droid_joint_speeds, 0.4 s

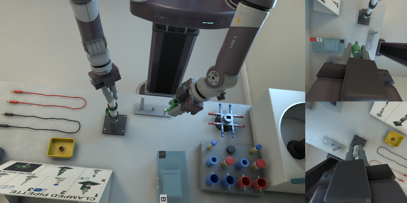R joints 23 45 15 123 -50 -25 -9, 398 -256 1030, 32 21 -92, 58 -81 1, 16. L joints -17 39 20 91 -130 -32 63, 461 -34 1106, -1 -43 -90, -100 1 0, 29. Torso joints 927. Base. Camera 830 -137 1809, -48 4 -88, -6 99 8

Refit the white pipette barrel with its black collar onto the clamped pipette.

[0.00, 0.10, 0.06, -0.10, 0.09, -0.04, -0.10, 0.99, 0.00, 0.00, 0.00, 0.00, 0.00, 0.00, 0.00, 1.00, 0.000, 0.000, 0.000, 0.000]
